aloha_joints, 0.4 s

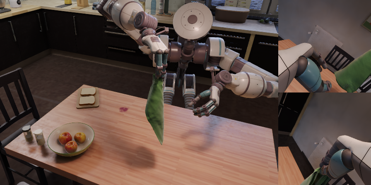R joints 12 138 42 101 107 -36 32, 802 -183 502, 32 11 -94, 88 32 34, 0, tips 21 48 154, 30 63 155, 7 60 154. L joints 108 53 -67 134 32 -58 133, 701 1 275, 31 -85 -43, -94 -34 0, 40, tips 21 -28 153, 30 -88 155, 6 -88 154. Torso joints 286. Camera 1661 -188 937, -85 -8 -53, -11 99 2
[1.881, 0.921, -1.164, 2.338, 0.566, -1.020, 2.322, 0.34, 0.021, -0.028, 0.153, 0.030, -0.088, 0.155, 0.006, -0.088, 0.154, 0.210, 2.402, 0.730, 1.771, 1.859, -0.632, 0.558, 0.00, 0.021, 0.048, 0.154, 0.030, 0.063, 0.155, 0.007, 0.060, 0.154, 0.286]

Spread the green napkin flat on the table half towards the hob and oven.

[1.881, 0.921, -1.164, 2.338, 0.566, -1.020, 2.322, 0.34, 0.021, -0.028, 0.153, 0.030, -0.088, 0.154, 0.006, -0.088, 0.154, 0.210, 2.403, 0.730, 1.771, 1.858, -0.632, 0.559, 0.00, 0.027, 0.090, 0.133, 0.028, 0.035, 0.141, 0.007, 0.049, 0.147, 0.286]
